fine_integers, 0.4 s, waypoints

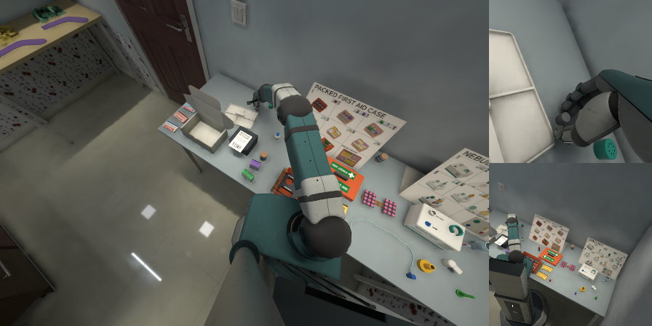R 720 333 26, -4 -2 -100, 90 43 -4, 27, tips 15 26 125, 23 68 126, 6 68 125. Base. Camera -3 190 822, 38 12 -92, 29 -96 0
71966,33307,2601,-16602,-26416,559,2737,1505,2558,12459,2337,6773,12576,604,6818,12538,0,0,0

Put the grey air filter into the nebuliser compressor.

72106,33371,2483,-16596,-26436,558,1706,1507,3057,12459,2337,6173,12576,604,6318,12538,0,0,4
